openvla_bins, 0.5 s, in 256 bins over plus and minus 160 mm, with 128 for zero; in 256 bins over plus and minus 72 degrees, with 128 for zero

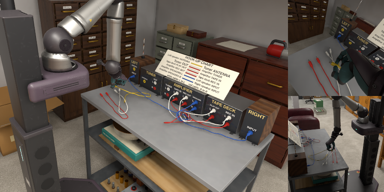R -175 -53 1403, -27 75 60, 46 -44 77, 0, tips 18 35 106, 19 56 108, 6 45 63, -10 43 56, -22 42 51. Base. Camera 697, 6 -89 -46

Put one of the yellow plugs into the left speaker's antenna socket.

132 101 160 122 179 156 0 128 134 124 129 123 124 128 128 128 128 128 128 128 128 128 128 128 128
